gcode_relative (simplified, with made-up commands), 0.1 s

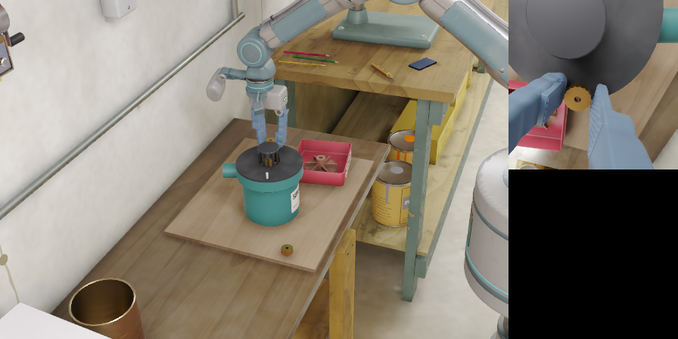R 667 93 170, -1 0 -100, 99 13 -1, 30. Base. Camera -58 1294 1017, 45 -70 -55, -86 -50 -6

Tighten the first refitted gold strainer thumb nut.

G91 G1 X-1.9 Y2.9 Z-0.3 A0.1 B0.0 C12.5 S30.3
